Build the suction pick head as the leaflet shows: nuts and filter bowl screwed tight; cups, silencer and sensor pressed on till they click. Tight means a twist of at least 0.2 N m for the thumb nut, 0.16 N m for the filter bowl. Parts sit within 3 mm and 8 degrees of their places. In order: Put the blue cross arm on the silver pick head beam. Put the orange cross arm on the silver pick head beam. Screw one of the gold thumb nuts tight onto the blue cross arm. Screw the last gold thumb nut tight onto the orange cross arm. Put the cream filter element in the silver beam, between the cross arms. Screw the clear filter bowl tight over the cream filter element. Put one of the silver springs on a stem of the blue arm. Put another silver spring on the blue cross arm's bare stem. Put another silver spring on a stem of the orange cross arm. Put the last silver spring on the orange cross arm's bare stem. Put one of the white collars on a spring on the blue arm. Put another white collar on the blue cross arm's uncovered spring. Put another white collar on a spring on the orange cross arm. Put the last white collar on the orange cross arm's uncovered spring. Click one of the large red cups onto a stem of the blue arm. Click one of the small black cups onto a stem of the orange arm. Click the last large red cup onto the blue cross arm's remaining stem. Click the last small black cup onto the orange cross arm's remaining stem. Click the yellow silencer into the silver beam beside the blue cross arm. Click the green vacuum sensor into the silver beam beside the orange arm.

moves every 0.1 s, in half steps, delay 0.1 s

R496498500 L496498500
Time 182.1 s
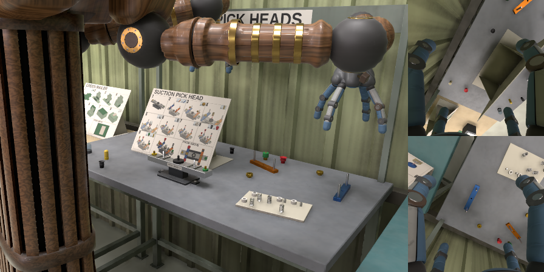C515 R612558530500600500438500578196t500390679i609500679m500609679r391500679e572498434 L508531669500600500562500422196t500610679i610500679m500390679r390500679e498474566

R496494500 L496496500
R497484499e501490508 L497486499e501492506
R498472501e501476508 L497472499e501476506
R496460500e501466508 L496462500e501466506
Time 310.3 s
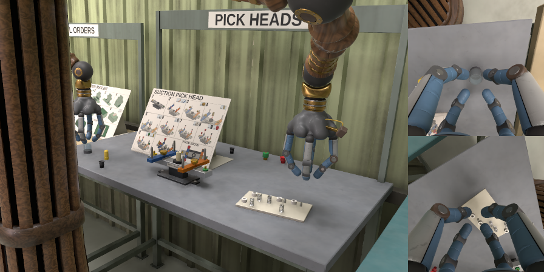C515 R575588498500600500406500534033t500474679i527500679m500526679r474500679e545477407 L375606632500600499400500496045t500533678i532500679m500468679r468500679e292473636

hold
L502500499
hold
hold
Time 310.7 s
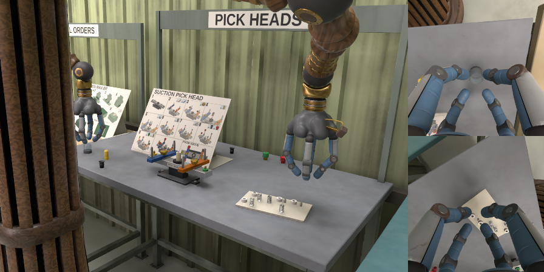C515 R575588498500600500406500534033t500474679i527500679m500526679r474500679e545477407 L375606632500600499400500496045t500533678i532500679m500468679r468500679e292473637

hold
L497514499e492532486
L497530499e480554474
L497532497502498499500e488550479
L497526497
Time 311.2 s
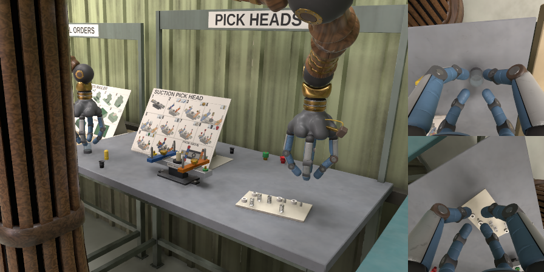C515 R575589498500600500406500534033t500474679i527500679m500526679r474500679e545477407 L375611632500600499400500495045t500532678i532500679m500468679r468500679e290481633

L497520499
L499514498
hold
L497502499
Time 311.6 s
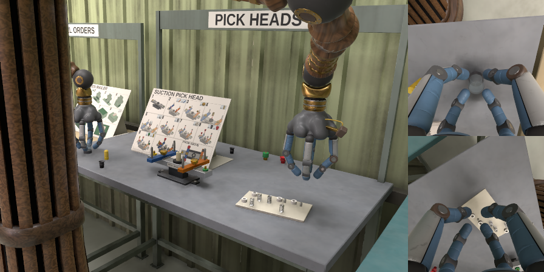C515 R575589498500600500406500534033t500474679i527500679m500526679r474500679e545477407 L375615632500600500400500495045t500532678i532500679m500468679r468500679e290484632

hold
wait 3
L497498499
hold
hold
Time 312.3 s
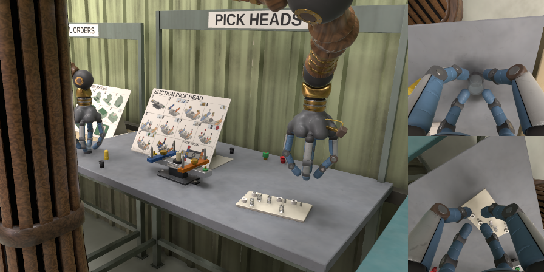C515 R575588498500600500406500534033t500474679i527500679m500526679r474500679e545477407 L375615632500600500400500495045t500532678i532500679m500468679r468500679e290484632

hold
Lt500496500i495500500m500505500r505500500
hold
Li495500500
Lt500496500i495500500m500505500r505500500
Lt500496500i495500500m500505500r505500500
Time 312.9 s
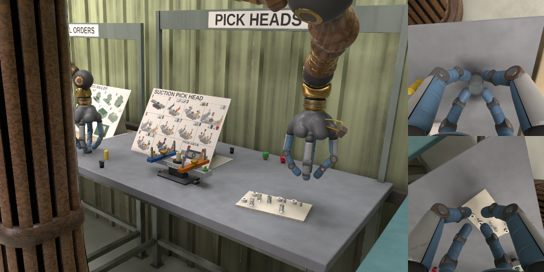C515 R575588498500600500406500534033t500474679i527500679m500526679r474500679e545477407 L375615632500600500400500495036t500528678i527500679m500473679r473500679e290484632

Li495500500m500505500r505500500
Lt500496501i499500500m500501500r501500500
Lt500499499i496500498m500503498r504500498
Lt500496498i492500496m500508496r508500496
Lt500494496i487500494m500513494r513500494
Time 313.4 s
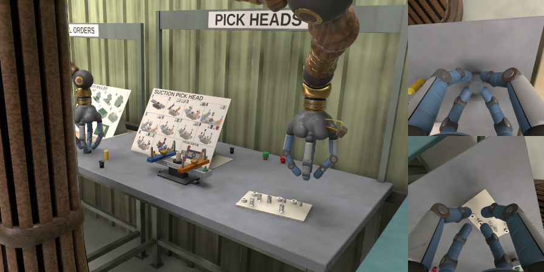C515 R575588498500600500406500534033t500474679i527500679m500526679r474500679e545477407 L375615632500600500400500495031t500525679i525500679m500475679r475500679e290484632

L497490499t500493496i487500494r513500494
L499470498r512499494
L503450497i488499494
L509434491
